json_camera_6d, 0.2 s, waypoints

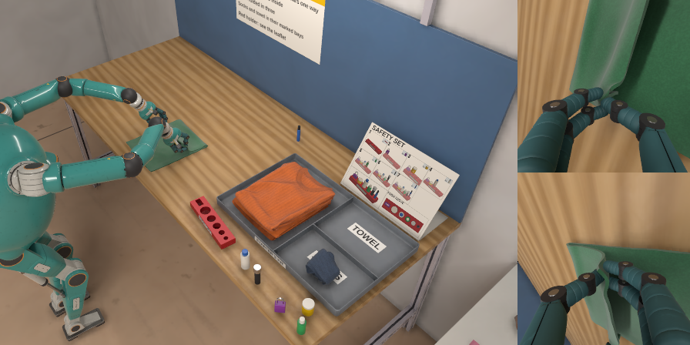R -346 -124 2263, 36 33 87, -72 69 4, 0, tips 0 -6 143, 12 7 144, -12 7 145. L -472 -243 2388, 50 45 74, -52 84 -16, 0, tips 0 5 143, 12 -9 146, -12 0 143. Base. Camera 1488, -1 -74 -68
{"right": {"position": [-0.346, -0.124, 2.263], "rotation": [0.594, 0.642, -0.484, -0.719, 0.694, 0.038], "gripper": 0.000, "thumb": [0.000, -0.006, 0.143], "index": [0.012, 0.007, 0.144], "middle": [-0.012, 0.007, 0.145]}, "left": {"position": [-0.472, -0.243, 2.388], "rotation": [0.695, 0.300, -0.654, -0.515, 0.842, -0.161], "gripper": 0.000, "thumb": [0.000, 0.005, 0.143], "index": [0.012, -0.009, 0.146], "middle": [-0.012, 0.000, 0.143]}, "base": [0.000, 0.000, 0.000]}

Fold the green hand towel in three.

{"right": {"position": [-0.356, -0.107, 2.268], "rotation": [0.591, 0.639, -0.492, -0.729, 0.684, 0.013], "gripper": 0.000, "thumb": [0.000, 0.009, 0.135], "index": [0.012, -0.005, 0.139], "middle": [-0.012, -0.006, 0.139]}, "left": {"position": [-0.482, -0.224, 2.394], "rotation": [0.699, 0.303, -0.648, -0.524, 0.834, -0.175], "gripper": 0.000, "thumb": [0.000, -0.011, 0.134], "index": [0.012, 0.009, 0.138], "middle": [-0.012, 0.006, 0.139]}, "base": [0.000, 0.000, 0.000]}
